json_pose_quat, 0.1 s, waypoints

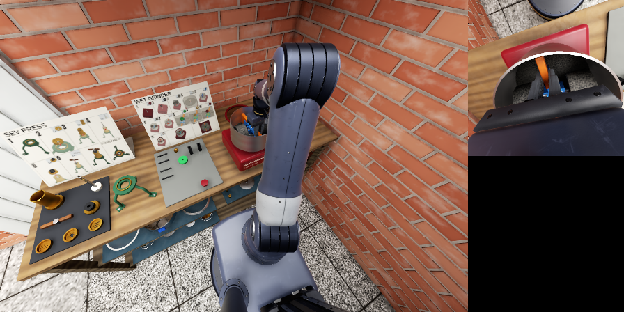R 482 -144 205, -4 -1 -100, -15 99 0, 13. Base. Camera 10 131 757, 55 -18 -81, -31 -95 0
{"arm": {"position": [0.482, -0.144, 0.205], "rotation": [0.019, 0.076, -0.997, 0.003], "gripper": 0.013}, "base": [0.000, 0.000, 0.000]}

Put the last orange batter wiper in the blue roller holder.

{"arm": {"position": [0.482, -0.145, 0.205], "gripper": 0.028}}
